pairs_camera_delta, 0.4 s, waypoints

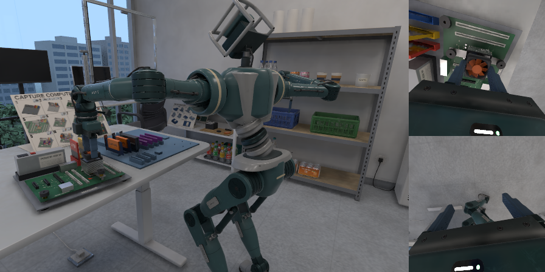R 469 -164 1478, -4 96 28, 91 15 -38, 110. L -411 59 850, -4 96 29, 74 22 -63, 49. Base. Camera 413, 3 -96 -28

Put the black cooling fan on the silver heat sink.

L: position x=+0 y=+10 z=+3 grip=-10 | base forward=+0 left=+0 turn_left=+0.0
